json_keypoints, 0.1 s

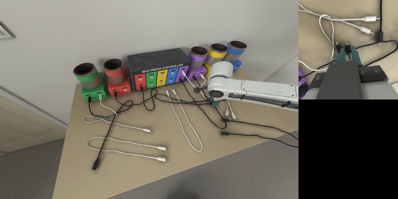R 728 -259 30, -8 -38 -92, -97 23 -1, 22. Base. Head -14 54. Camera 512 177 498, 56 -15 -81, -25 -97 0
{"arm": {"points": [737.6, -214.0, 140.3, 748.8, -264.1, 29.8, 708.0, -254.6, 29.3]}, "base": [0.0, 0.0, 0.000], "head": [-0.252, 0.949]}

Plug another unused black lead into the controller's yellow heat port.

{"arm": {"points": [735.5, -214.6, 129.5, 741.5, -262.4, 18.4, 709.8, -255.1, 18.3]}, "base": [0.1, 0.1, 0.000], "head": [-0.254, 0.950]}
